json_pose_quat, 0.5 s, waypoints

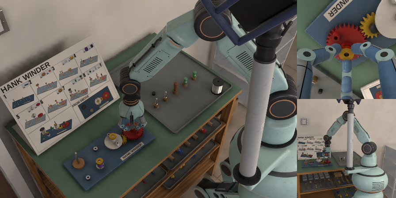R 331 337 65, 0 0 -100, 93 37 0, 21, tips 0 -18 146, 16 8 146, -16 10 146. Base. Camera -310 821 1162, 49 -43 -76, -66 -75 0
{"arm": {"position": [0.331, 0.337, 0.065], "rotation": [0.001, -0.559, -0.829, 0.001], "gripper": 0.021, "thumb": [0.000, -0.018, 0.146], "index": [0.016, 0.008, 0.146], "middle": [-0.016, 0.010, 0.146]}, "base": [0.000, 0.000, 0.000]}

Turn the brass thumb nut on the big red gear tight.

{"arm": {"position": [0.331, 0.337, 0.066], "rotation": [-0.002, -0.927, -0.375, 0.003], "gripper": 0.006, "thumb": [0.000, -0.008, 0.142], "index": [0.002, 0.003, 0.139], "middle": [-0.005, 0.003, 0.140]}}
